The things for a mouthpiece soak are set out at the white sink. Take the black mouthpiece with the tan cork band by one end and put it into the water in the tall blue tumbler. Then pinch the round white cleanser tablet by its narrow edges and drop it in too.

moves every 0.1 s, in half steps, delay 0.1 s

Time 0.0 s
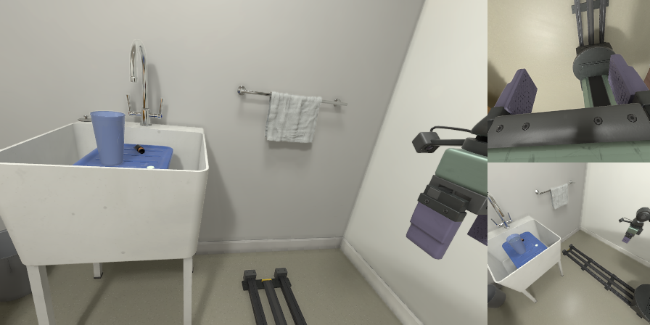C520 R571543304500600500598500520094e582494282

hold
B502500500
B506500500
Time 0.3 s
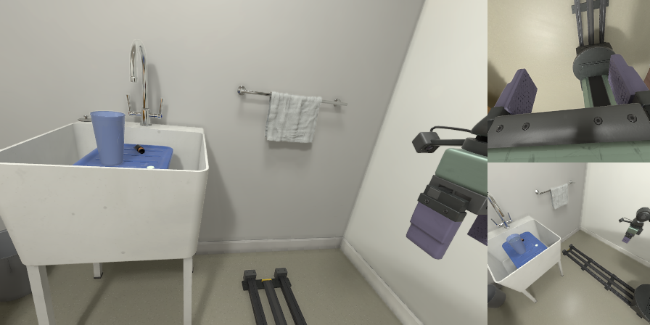C520 R571543304500600500598500520094e582494282

B512500500
B518500500
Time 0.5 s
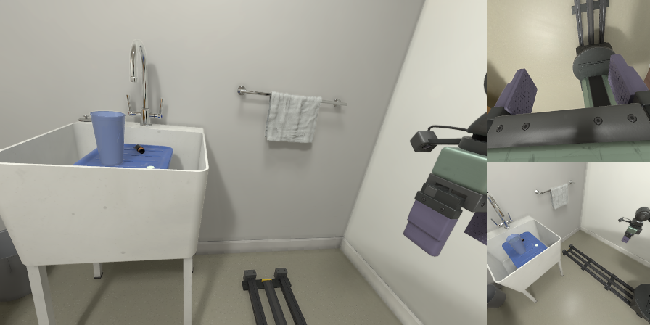C520 R570543306500600500598500520094e582494283

B524500500
B530500500
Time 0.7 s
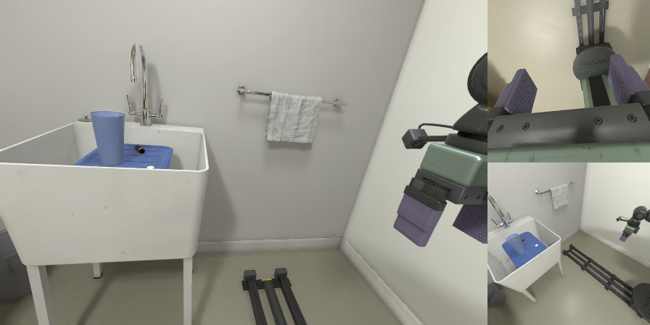C520 R570543310500600500598500520094e581494286

B535500500
B541500500
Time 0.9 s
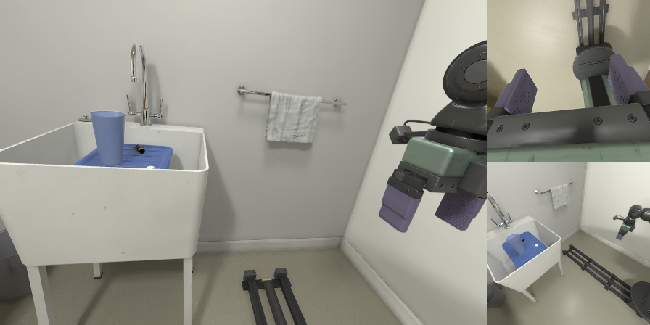C520 R568543317500600500598500520094e580494293

B545499500
B550499500
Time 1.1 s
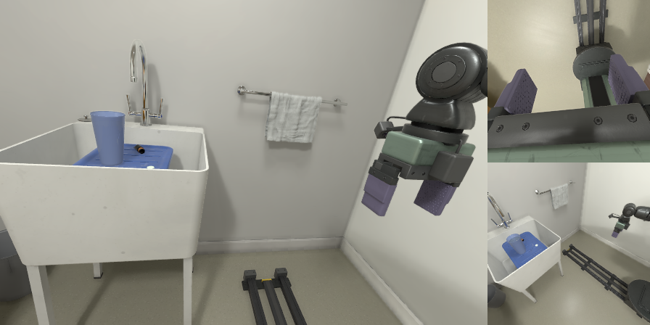C520 R566543326500600500598500520094e578494301

B554500500
B558500500
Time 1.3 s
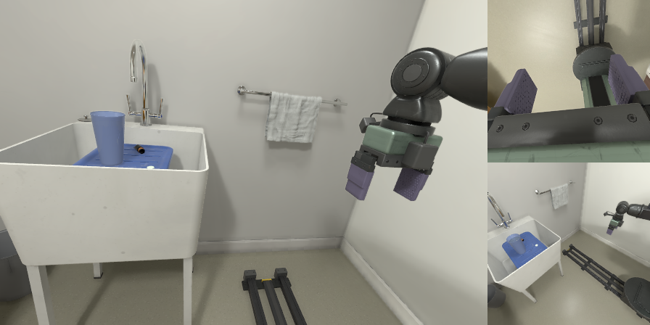C520 R564543337500600500598500520094e576494312

B561500500
B564500500
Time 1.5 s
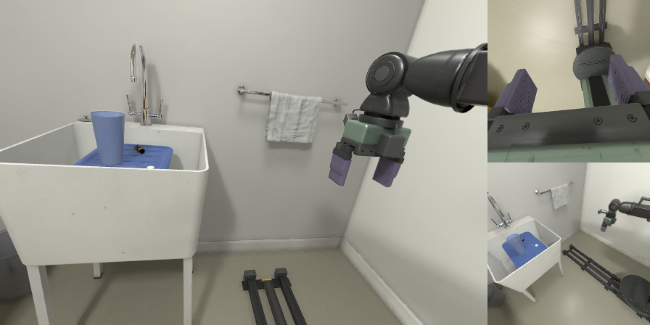C520 R561543350500600500598500520094e573494325

B566500500
B568500500
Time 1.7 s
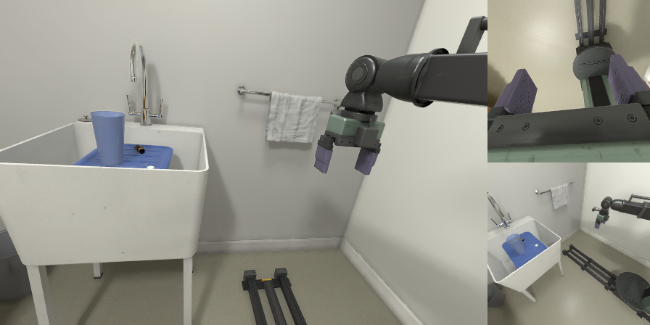C520 R558543365500600500598500520094e570494339

B570499500
B571499500
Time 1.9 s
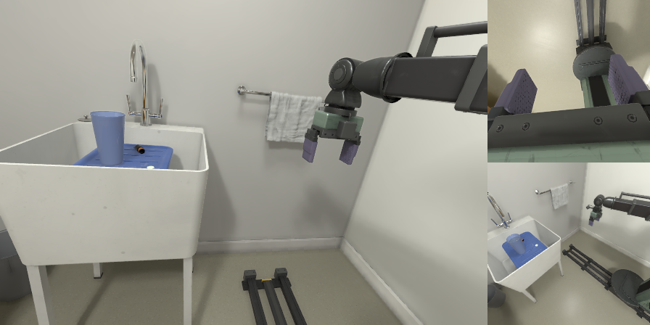C520 R555543380500600500598500520094e567494354

B572500500
B572500500
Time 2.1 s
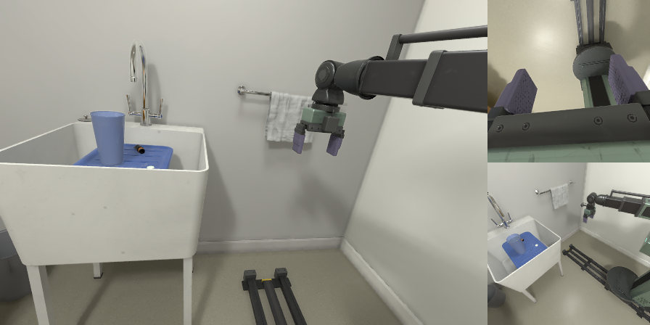C520 R552543396500600500598500520094e564494369

B571500500
B570500500
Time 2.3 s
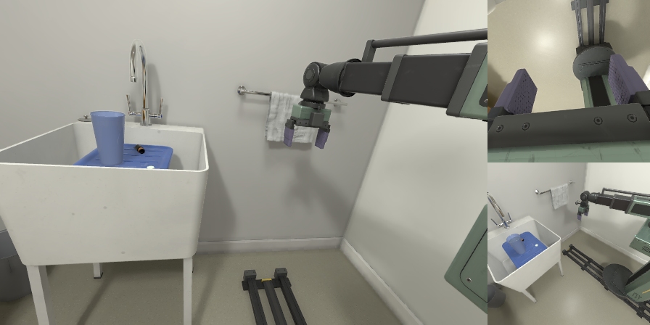C520 R549543411500600500598500520094e561494385

B569500500
B567499500
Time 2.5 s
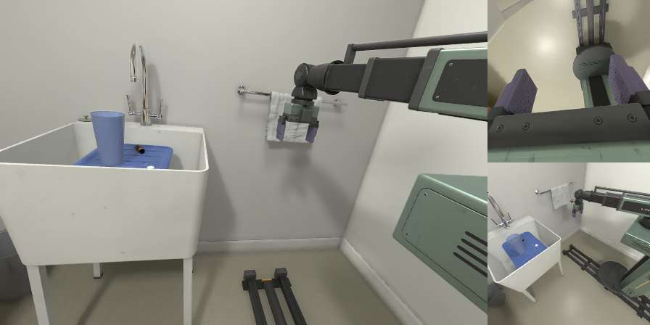C520 R546543427500600500598500520094e558494400

B564499500
B561500499
